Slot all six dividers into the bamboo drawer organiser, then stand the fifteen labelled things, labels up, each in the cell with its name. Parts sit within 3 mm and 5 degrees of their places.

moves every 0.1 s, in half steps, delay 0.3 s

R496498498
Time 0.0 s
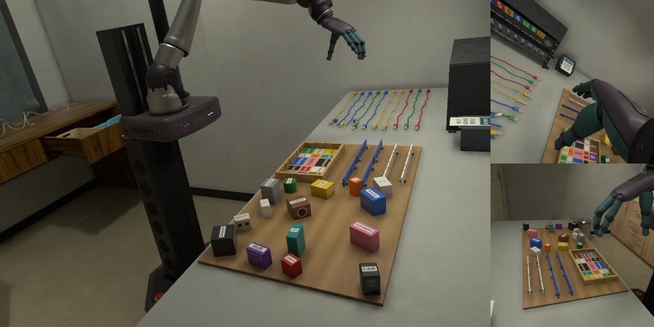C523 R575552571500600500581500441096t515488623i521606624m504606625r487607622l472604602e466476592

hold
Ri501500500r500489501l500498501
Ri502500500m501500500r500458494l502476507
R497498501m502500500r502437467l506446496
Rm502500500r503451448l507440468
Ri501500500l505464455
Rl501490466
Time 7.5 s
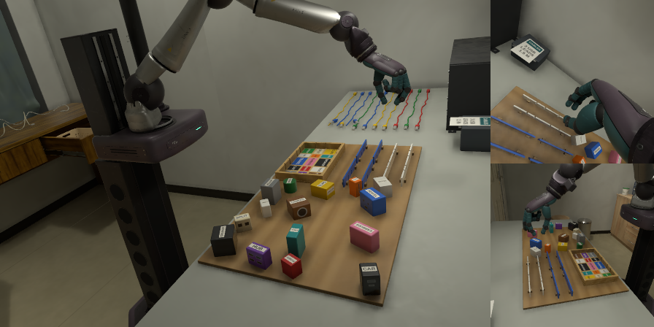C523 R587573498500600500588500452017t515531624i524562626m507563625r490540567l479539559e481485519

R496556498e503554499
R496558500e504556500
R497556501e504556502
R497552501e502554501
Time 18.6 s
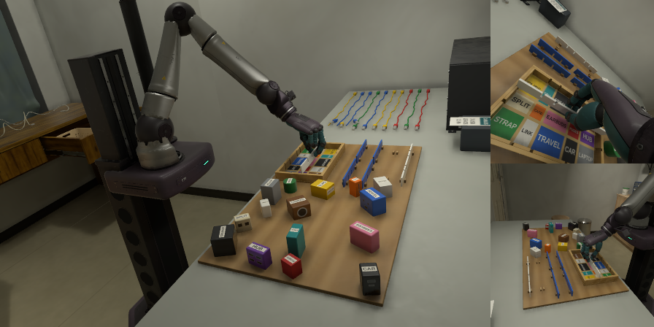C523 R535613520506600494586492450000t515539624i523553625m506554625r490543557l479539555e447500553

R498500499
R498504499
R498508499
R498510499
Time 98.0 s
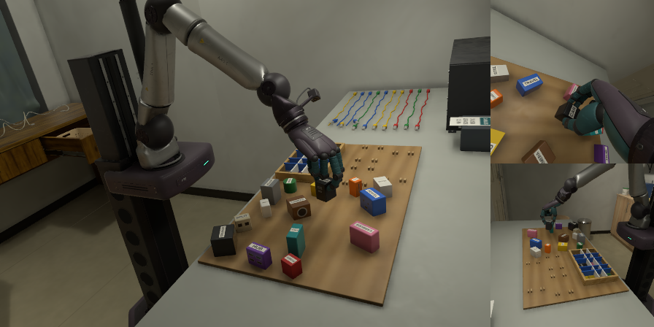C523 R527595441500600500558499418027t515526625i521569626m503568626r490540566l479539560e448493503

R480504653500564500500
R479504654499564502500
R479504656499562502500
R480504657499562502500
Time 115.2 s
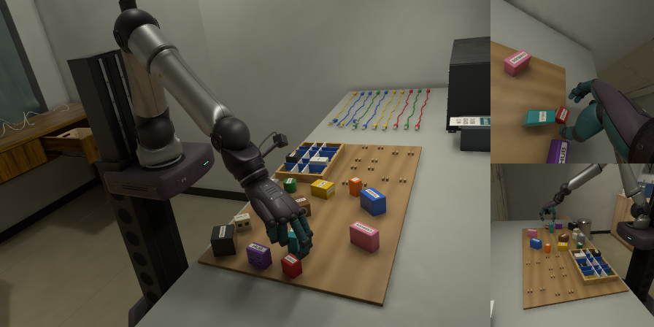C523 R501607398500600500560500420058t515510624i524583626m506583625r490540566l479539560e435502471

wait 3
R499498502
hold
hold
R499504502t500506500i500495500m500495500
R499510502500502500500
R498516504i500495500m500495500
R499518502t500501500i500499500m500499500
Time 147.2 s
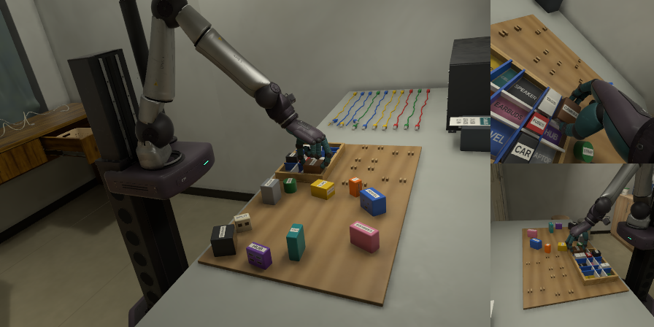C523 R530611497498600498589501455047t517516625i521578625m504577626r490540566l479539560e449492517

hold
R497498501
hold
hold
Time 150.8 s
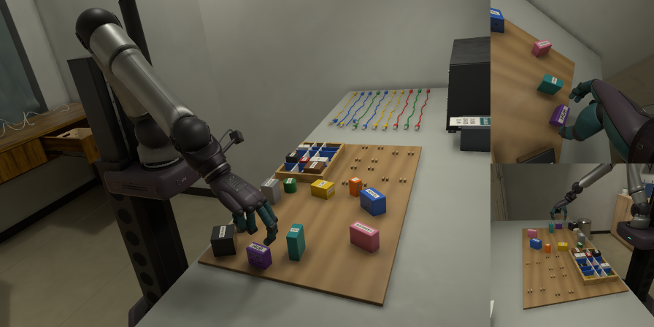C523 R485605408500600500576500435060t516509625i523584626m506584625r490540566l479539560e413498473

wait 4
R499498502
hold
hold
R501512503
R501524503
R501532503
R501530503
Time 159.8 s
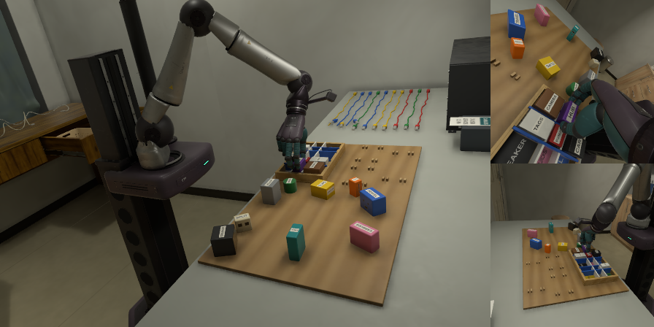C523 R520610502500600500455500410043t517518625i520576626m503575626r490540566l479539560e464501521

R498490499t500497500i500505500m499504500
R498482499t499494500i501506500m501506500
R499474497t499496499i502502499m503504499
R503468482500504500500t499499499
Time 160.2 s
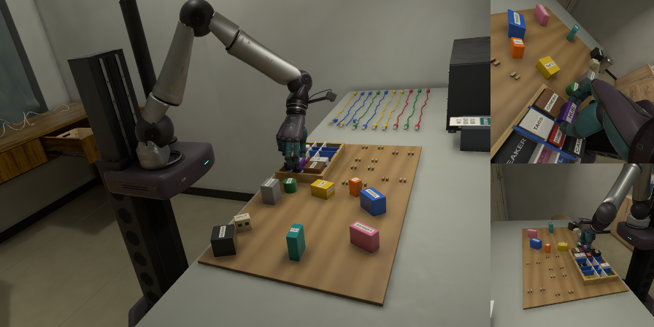C523 R520610502499600500455500410047t517516625i521578626m502577626r490540566l479539560e464501521

R510464461500512500500i502499500
R520468433500520500500t499501500m501500500
R528476410500526500500
R532488394498530499500
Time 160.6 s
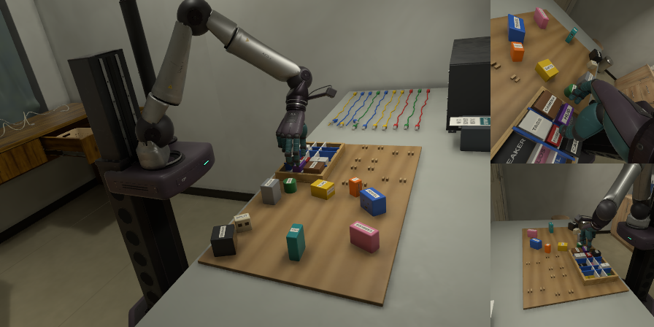C523 R521606501499600500455499411054t516512624i522581625m505581625r490540566l479539560e462499520

R532500390498532499500
R529510402501528498500
R523514416501524498500
R517518440501518498500
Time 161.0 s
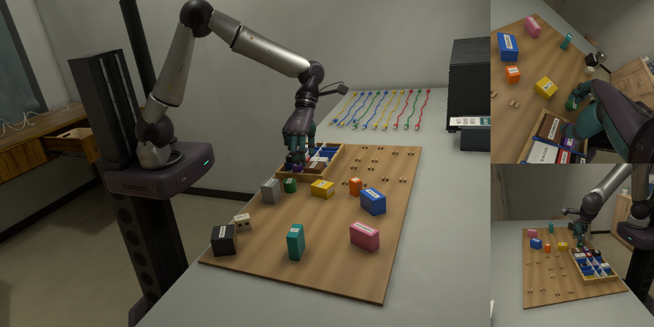C523 R526602486499600500442499419054t515513624i524581626m506581625r490540566l479539560e468503515

R510518456498512499500
R506518476
R501514487500504500500
hold
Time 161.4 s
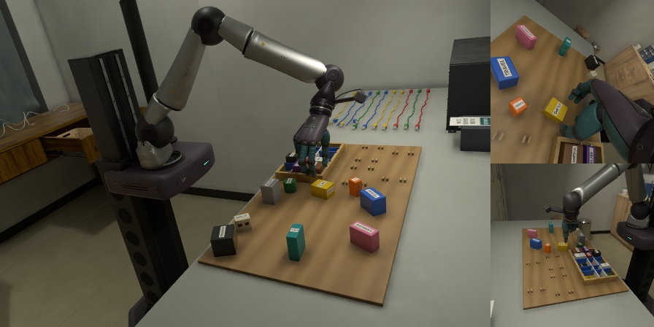C523 R530605473500600500431500428054t515513624i524581626m506581625r490540566l479539560e474509510

hold
hold
hold
R498512499
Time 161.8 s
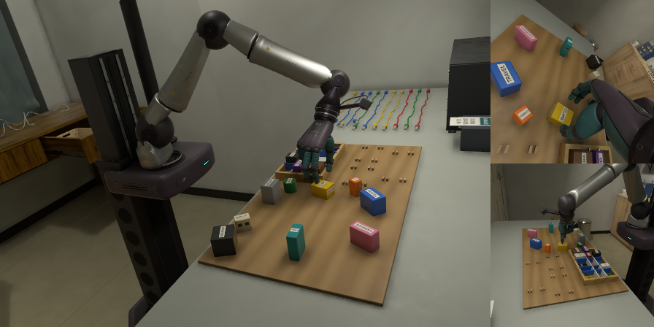C523 R531607470499600500429499429054t515513624i524581626m506581625r490540566l479539560e475510510

R498522499
R498530499
R498530499499500497500
R498528499
R498524499
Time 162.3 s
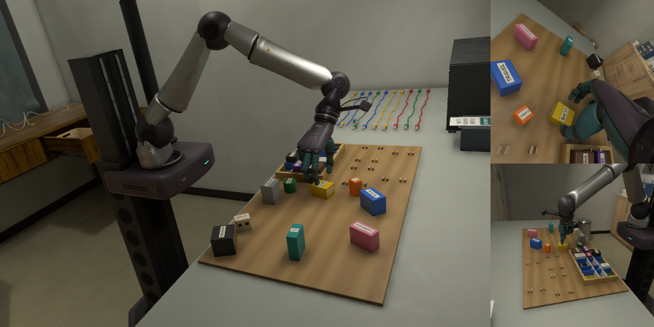C523 R531610470499600500429499429054t515513624i524581626m506581625r490540566l479539560e477511509

R498518499
R496512498
hold
hold
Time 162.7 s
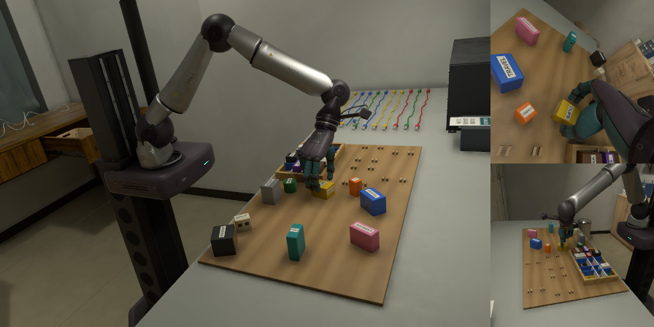C523 R531615470500600499429500429054t515513624i524581626m506581625r490540566l479539560e478513510

R498498499
hold
hold
Rt501512500i498495500m498496501
hold
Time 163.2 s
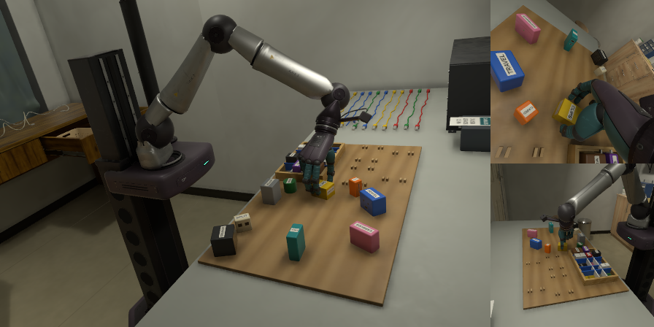C523 R531616470500600499429500429054t515513624i524581626m506581625r490540566l479539560e478513510

Rt501511500i498495500m499495500
Ri499495500m500494500
Rt501504500m500494500
Rt501505499i500496500m500494499
Rt501506499i500496500m500494499
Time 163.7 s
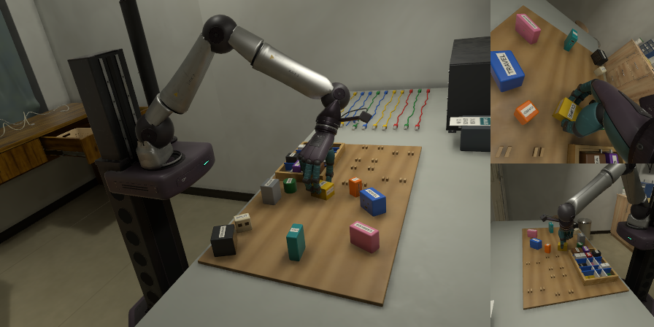C523 R531615470500600499429500429038t516524625i521576626m504576626r490540566l479539560e478513510

Rt500507499i501495500
Rt499508499
hold
Rt498509499
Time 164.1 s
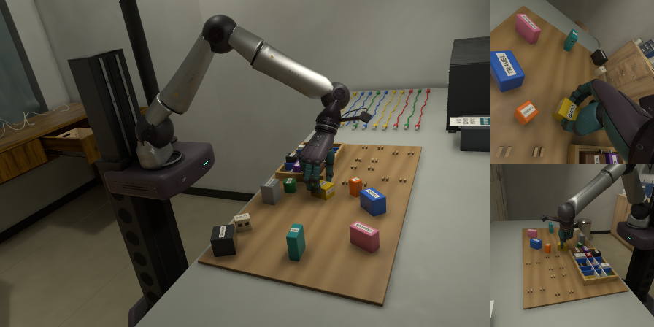C523 R531615470500600499429500429035t517523625i521574626m504573626r490540566l479539560e478513510

hold
hold
hold
R498490499
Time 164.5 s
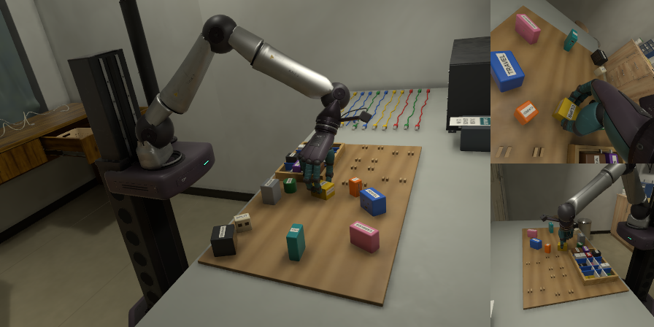C523 R531615470500600499429500429035t516524625i522574626m504573626r490540566l479539560e478513510

R497476501500498500500
R501458507500488500500
R502446516500474500500
R507440529500456500500e456458511
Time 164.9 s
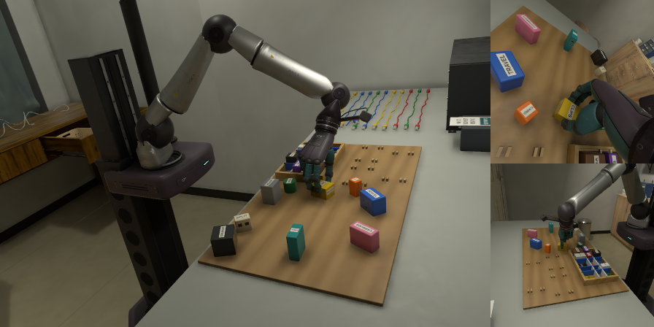C523 R531614470500600499429500429035t515523626i522573626m504573627r490540566l479539560e478512510

R509440539500440500500
R514442549500424500500
R515446556500414500500
R515458561500410500500
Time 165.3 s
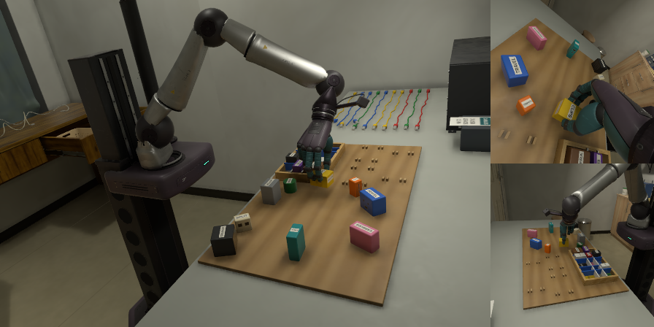C523 R533604475500600500450500413035t515523626i522573626m504573627r490540566l479539560e471506512

R517470562501408498500
R518484560501408498500
R518492560501406498500
R516496559500406500500
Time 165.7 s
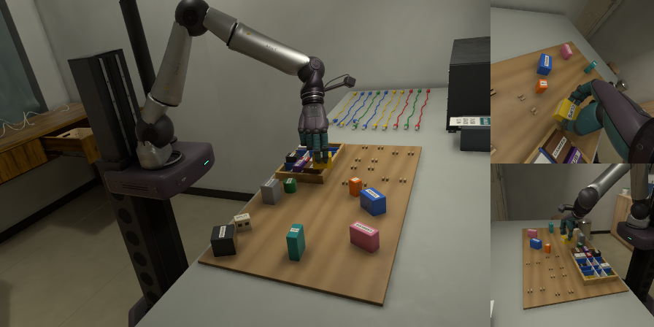C523 R536598484500600500494500400035t515523626i522573626m504573627r490540566l479539560e460498515

R515498561500406500500
R515498561500408500500
R517498562503408499500
R518498560503408499500
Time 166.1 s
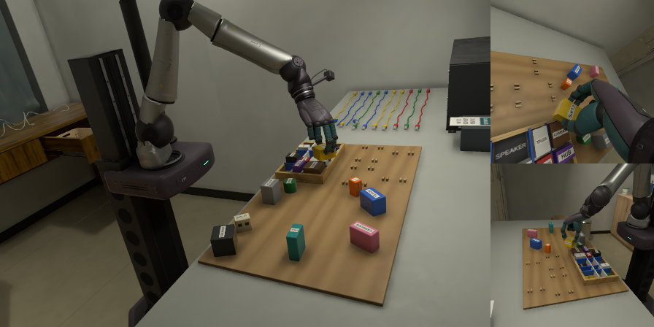C523 R539597494500600501547500412035t515523626i522573626m504573627r490540566l479539560e451493515

R516500559503408499500
R516500559501408498500
R516502559500408500500e500510424
R518502560500408500500
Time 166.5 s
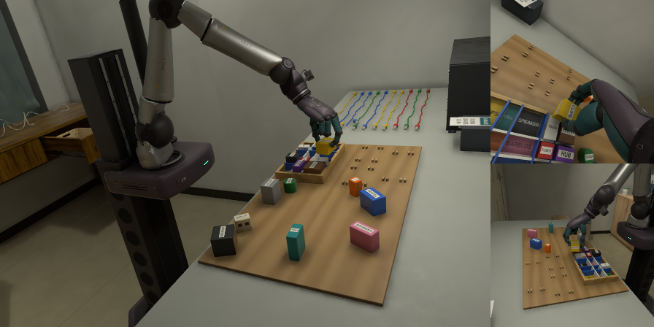C523 R542597505499600501586501448035t515523626i522573626m504573627r490540566l479539560e446492511

R518502560503408499500
R518502560503406499500
R518500560503406499500
R518500560503406499500
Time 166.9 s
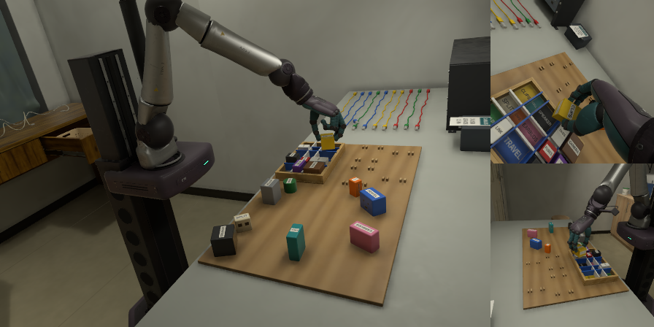C523 R545598515498600500600502500035t515523626i522573626m504573627r490540566l479539560e448494497

R519500558503408499500
R518504555504414500500
R515510550502420501500
R512514542502432501500
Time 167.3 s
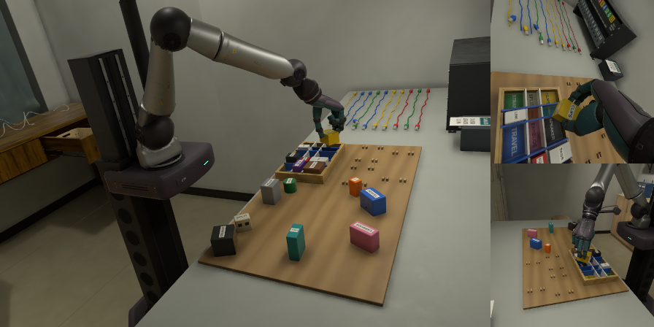C523 R548599526498600499586502551035t515523626i522573626m504573627r490540566l479539560e455508474

R508518536502444501500e558590471
R505518528502458501500
R504518521500468500500
R502516512501480498500
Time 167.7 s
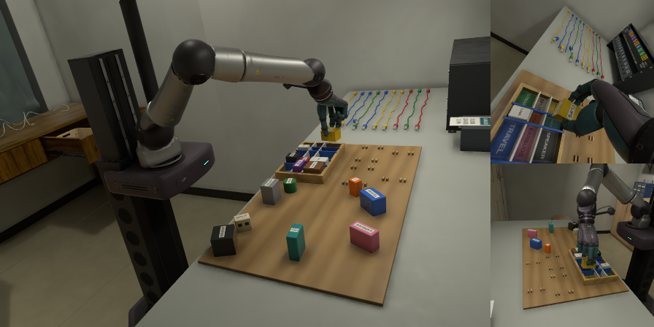C523 R551601533498600499557502582035t515523626i522573626m504573627r490540566l479539560e466526464

R499512508501488498500
R498508504
hold
R498500499
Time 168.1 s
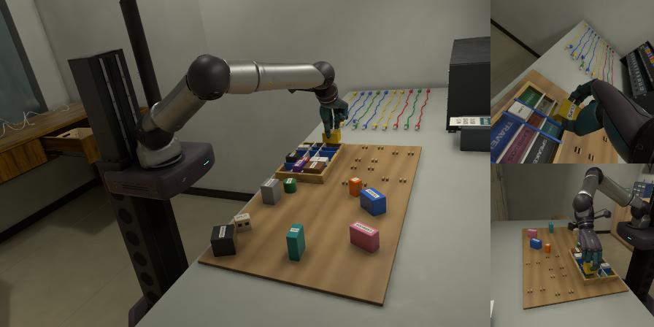C523 R551604536498600500544501590035t515523626i522573626m504573627r490540566l479539560e471533463

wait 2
R498500499
R498502499502504501500
R498506499
R496508498
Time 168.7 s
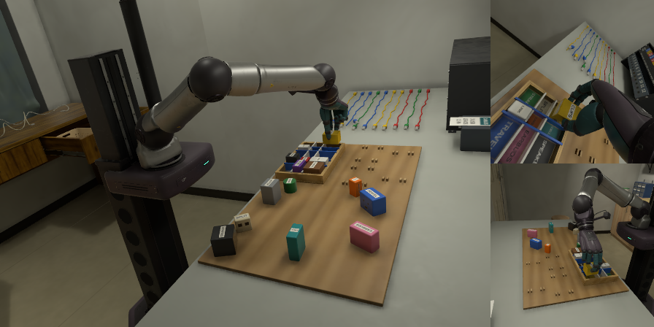C523 R552605536498600500544501590035t515523626i522573626m504573627r490540566l479539560e471533463

R496510498500502500500
R498512499
R497512501
R497512501
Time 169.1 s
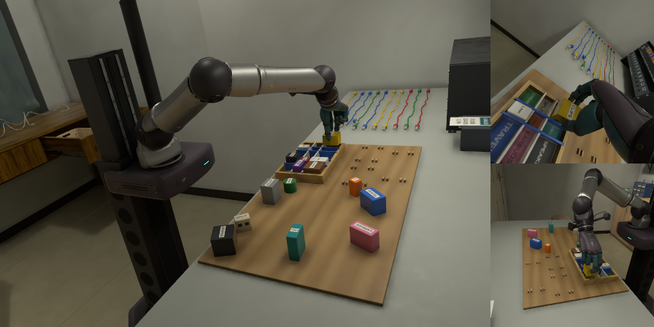C523 R551606536498600500546501589035t515523626i522573626m504573627r490540566l479539560e471534463

R496512498
R498512499
R498512499
R498512499
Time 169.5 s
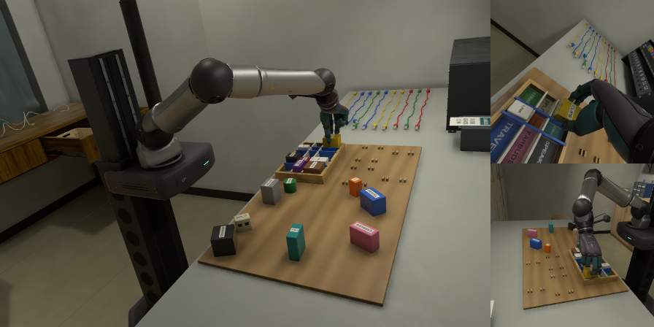C523 R551609536498600500546501589035t515523626i522573626m504573627r490540566l479539560e472534463

R498512499
R498512499
R498510499
hold
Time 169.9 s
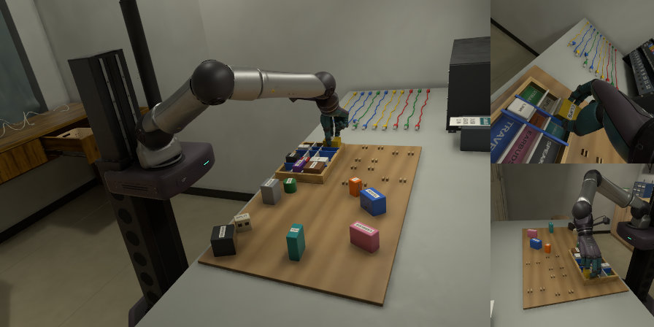C523 R552611536498600500546501589035t515523626i522573626m504573627r490540566l479539560e472535463

hold
hold
R498496499t499502499i500497500m500496499
R498494499t500501500i500499500m500499500
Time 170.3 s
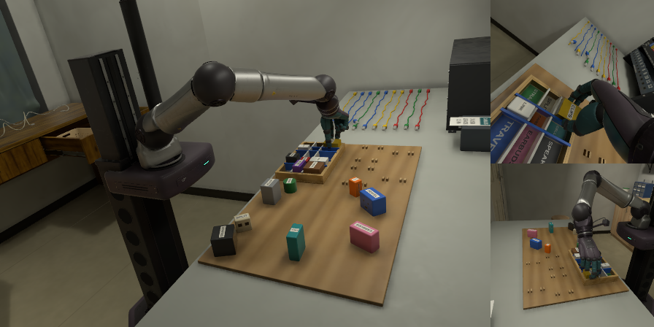C523 R552612536498600500546501589035t515523626i522573626m504573627r490540566l479539560e473536463

R498492499t500499500i500501500m500501500
R496490498t500498500i500504500m500504500
R496482498t500496500i500506500m500506500
R494474498500498500500t500491499i500508499m501508499
R486464487500490500500t500493499i501503499m502503499
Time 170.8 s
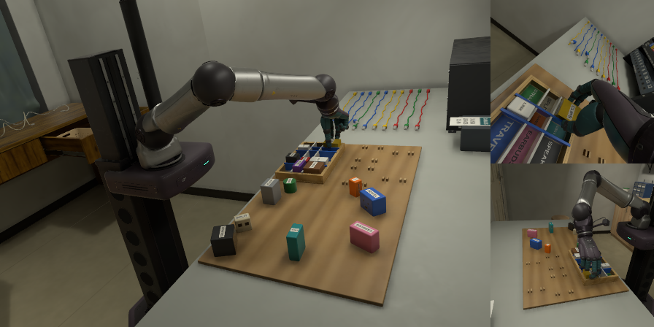C523 R552612536498600500546501589038t515521626i522574626m504574627r490540566l479539560e473536463

R471460470500480500500t500497499i501500499m502500499
R451462446501464498500
R433466428501450498500t500501500i501499500e457532442
R418474408500438500500m500499500e452542436
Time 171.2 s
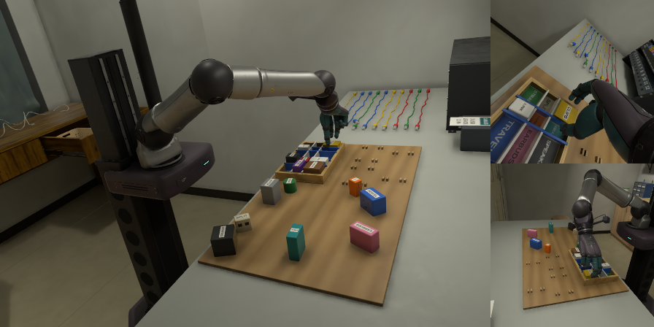C523 R551608535498600500543501590052t515514625i523580626m505581626r490540566l479539560e470534461

R407480397500428500500
R400484389500422500500
R399486387502420501500
R397486386502420501500
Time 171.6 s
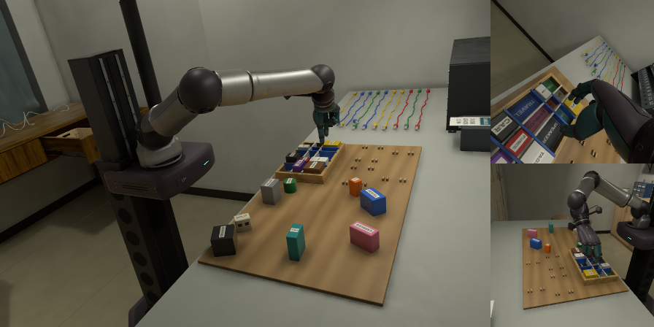C523 R538602521499600499511501599050t515514625i524579625m506579626r490540566l479539560e462540451

R397486386502420501500e451522466
R397486386500420500500e450516470
R399488387499422502500e451514472
R404490394499426502500e449490482
